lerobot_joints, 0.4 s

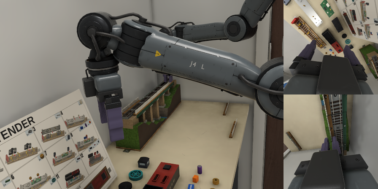R joints 25 15 29 62 -39 -90 -76, 519 -487 159, 0 0 -100, 99 -11 0, 14. L joints 13 5 -5 101 15 -114 25, 489 262 265, 0 0 -100, 57 -82 0, 94. Torso joints 716. Base. Camera 237 781 516, 30 -90 -31, -95 -29 -9
{"right_j1.pos": 25.0, "right_j2.pos": 14.5, "right_j3.pos": 29.1, "right_j4.pos": 61.6, "right_j5.pos": -39.4, "right_j6.pos": -90.4, "right_j7.pos": -76.4, "right_grip.pos": 15, "left_j1.pos": 13.2, "left_j2.pos": 5.2, "left_j3.pos": -4.7, "left_j4.pos": 100.7, "left_j5.pos": 14.7, "left_j6.pos": -114.1, "left_j7.pos": 24.9, "left_grip.pos": 100, "t1.pos": 716.4, "forward.pos": 0.0, "left.pos": 0.0, "turn_left.pos": 0.0}

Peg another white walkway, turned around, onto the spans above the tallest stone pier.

{"right_j1.pos": 15.0, "right_j2.pos": 4.8, "right_j3.pos": 36.1, "right_j4.pos": 80.0, "right_j5.pos": -44.6, "right_j6.pos": -96.8, "right_j7.pos": -74.6, "right_grip.pos": 25, "left_j1.pos": 13.2, "left_j2.pos": 5.2, "left_j3.pos": -4.7, "left_j4.pos": 100.7, "left_j5.pos": 14.7, "left_j6.pos": -114.1, "left_j7.pos": 24.9, "left_grip.pos": 100, "t1.pos": 716.4, "forward.pos": 0.0, "left.pos": 0.0, "turn_left.pos": 0.0}
